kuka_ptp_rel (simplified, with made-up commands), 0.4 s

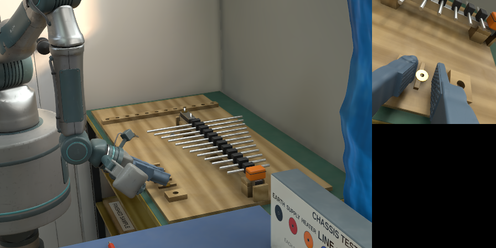R joints 62 49 133 114 61 -8, 410 -300 47, 86 7 -50, 13 -99 8, 24. Torso joints 147. Base. Camera 177 -1748 707, 19 92 -33, 97 -22 -5

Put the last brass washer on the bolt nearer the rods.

PTP_REL {A1 -0.22, A2 -0.02, A3 0.28, A4 0.34, A5 0.11, A6 -0.25}
